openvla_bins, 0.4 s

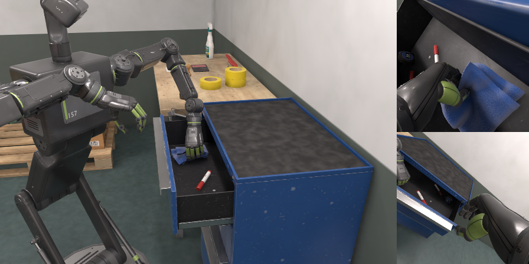R -201 -13 1056, 23 85 47, 95 -30 8, 25, tips 15 27 124, 21 67 125, 4 67 125, -12 67 121, -28 70 109. L -30 104 1553, 5 78 63, 7 -63 78, 2, tips 19 -39 122, 21 -60 124, 6 -51 127, -13 -47 122, -28 -50 109. Camera 1560, 0 -90 -43

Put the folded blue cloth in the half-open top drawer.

128 128 128 128 128 128 66 128 128 128 128 128 128 128 128 128 128 128 128 128 128 128 128 128 128 128 128 128 95 125 161 139 128 110 133 127 101 132 127 108 129 128 110 128
